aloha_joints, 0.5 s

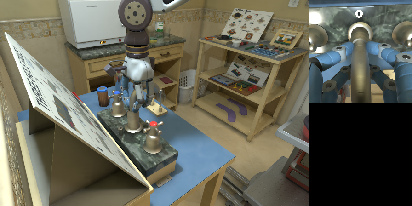R joints 37 37 82 0 61 54, 796 -380 161, 1 -1 -100, 0 -100 1, 14, tips 19 -15 145, 18 14 145, -18 4 146, -18 -5 145. Torso joints 404. Base. Camera 1054 41 467, -52 -68 -52, -81 59 3
[0.637, 0.646, 1.428, -0.002, 1.059, 0.935, 0.11, 0.019, -0.015, 0.145, 0.018, 0.014, 0.145, -0.018, 0.004, 0.146, -0.018, -0.005, 0.145, 0.404, 0.000, 0.000, 0.000]

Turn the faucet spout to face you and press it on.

[0.637, 0.646, 1.415, -0.002, 1.087, 0.933, 0.00, 0.019, 0.005, 0.136, 0.018, -0.014, 0.131, -0.018, -0.024, 0.128, -0.018, 0.022, 0.128, 0.404, 0.000, 0.000, 0.000]
